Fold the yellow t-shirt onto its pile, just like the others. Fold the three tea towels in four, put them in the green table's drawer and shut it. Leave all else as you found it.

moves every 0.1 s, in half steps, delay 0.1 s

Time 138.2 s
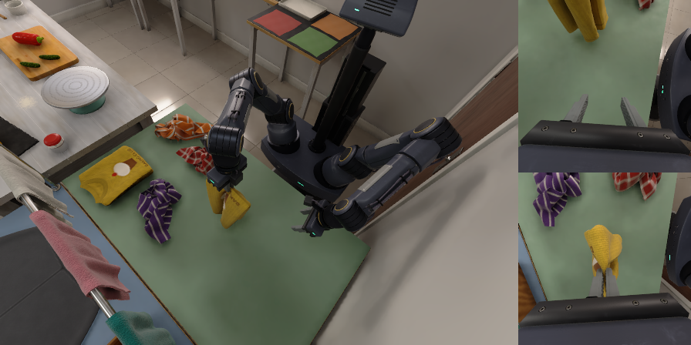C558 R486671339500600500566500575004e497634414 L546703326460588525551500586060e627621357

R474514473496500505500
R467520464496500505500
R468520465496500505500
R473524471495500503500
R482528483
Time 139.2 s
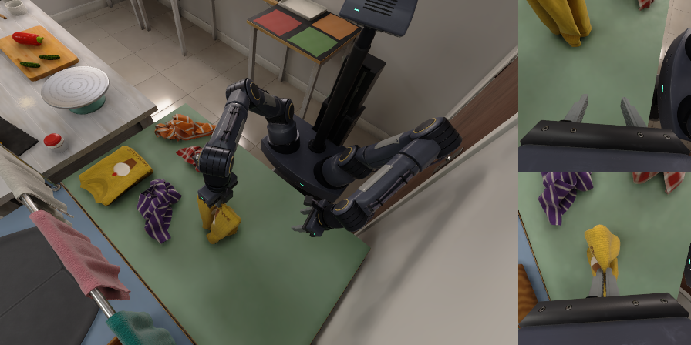C558 R480685332498600497566503575004e494638412 L546703326460588525551500586060e627621357

R533518539504500498500
R534516541
R535518540503500496500
R535518540e494484535
R533520539
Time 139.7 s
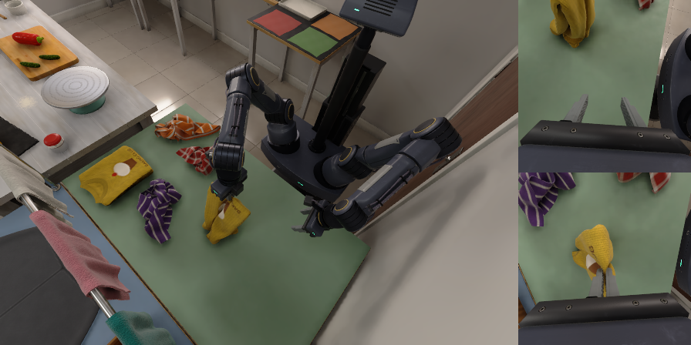C558 R489691343500600499566501575004e494632422 L546703326460588525551500586060e627621357

R529524537
R529528532
R528532530498500501500
R526534531
R526534531498500501500
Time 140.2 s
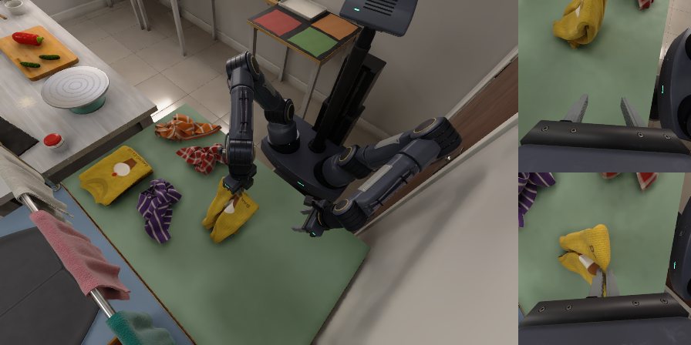C558 R496698350499600498566502575004e495628430 L546703326460588525551500586060e627621357

R526534531498500501500
R525534530
R526534531499500503500
R526534531
R526534531496498502500
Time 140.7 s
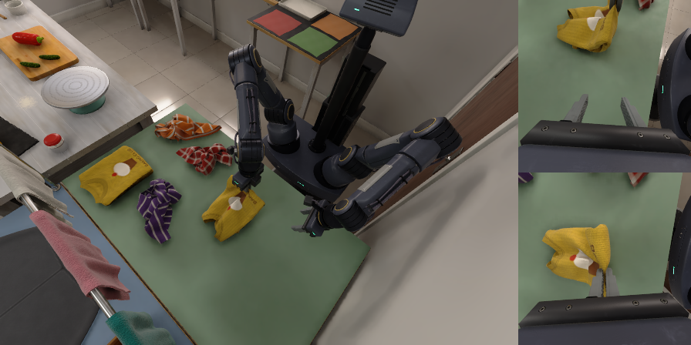C558 R502707358497600497566504575004e496626435 L546703326460588525551500586060e627621357

R525534530495498503500
R525534530496500505500
R525534530494500506500
R525534530494500506500
R524534528494500506500
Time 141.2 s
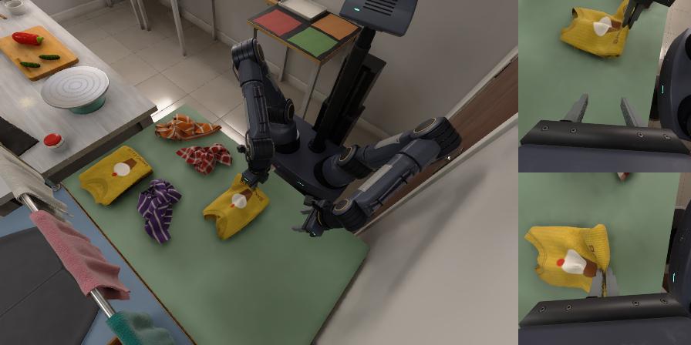C558 R509716365493599492565510575004e499624439 L546703326460588525551500586060e627621357

R524534528493500504500
R525534530493500504500e505496509
R526530531494500506500e506496506
R529528532494500506500
R530524534492500507500
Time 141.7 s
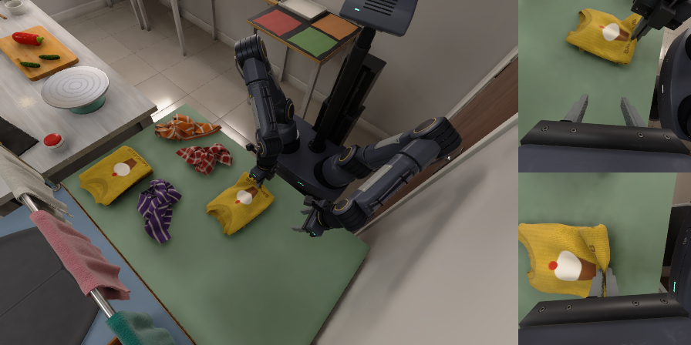C558 R515725372489599487565517574004e501622441 L546703326460588525551500586060e627621357

R531520536492500507500
R530518534494500506500
R520512524496500505500
hold
hold
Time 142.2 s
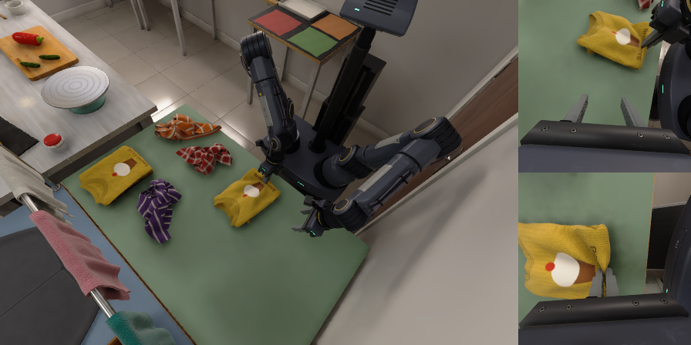C558 R521730379484597481564524573004e505621442 L546703326460588525551500586060e627621357

hold
hold
hold
R497500504
R494500506
R494500506
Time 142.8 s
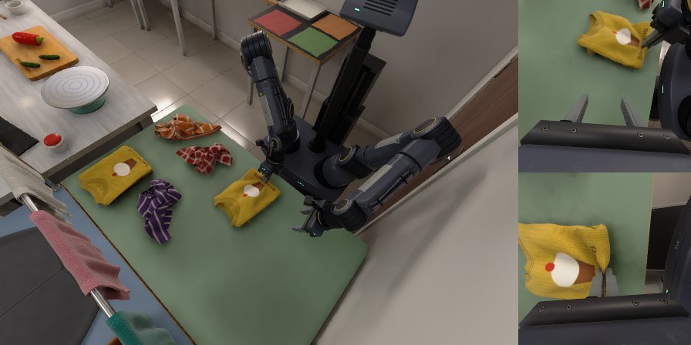C558 R521730379484597482564524573004e505621443 L546703326460588525551500586060e627621357

R497500504
hold
hold
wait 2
R504502507504500495519
R507504512510500493529
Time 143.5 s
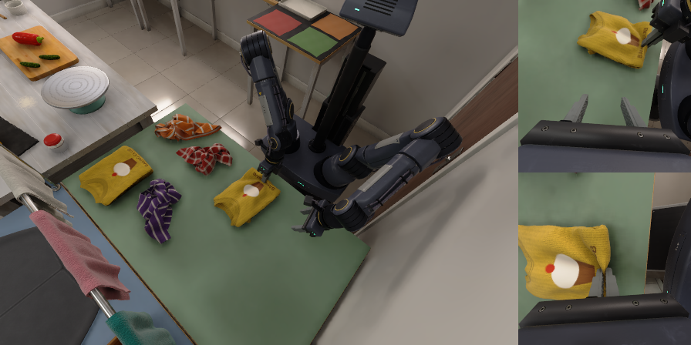C558 R520730380485597483564523573004e504621443 L546703326460588525551500586060e627621357

R505494513511496492500
R503480510509492495533
R498468505507490496500
R495464503507488496523
R491462500507486496500
